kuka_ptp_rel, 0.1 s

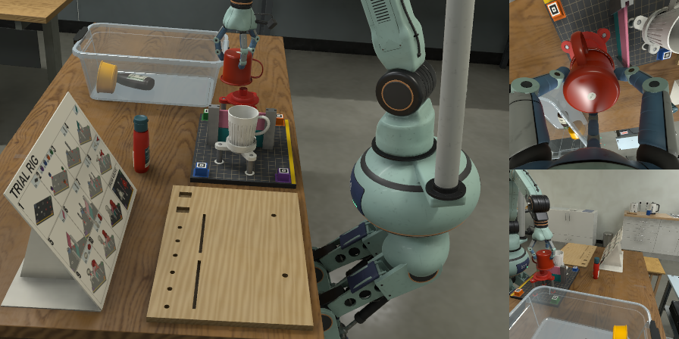R joints 33 11 100 7 60 -81, 380 -241 243, 0 1 -100, 71 70 1, 72, tips 0 -47 146, 37 19 146, -38 20 146. Torso joints 204. Base. Camera 389 1365 862, -5 -85 -52, -100 0 8

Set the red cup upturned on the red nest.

PTP_REL {A1 0.63, A2 -0.19, A3 1.29, A4 0.18, A5 -1.02, A6 -0.83}
GRIP(57.3)
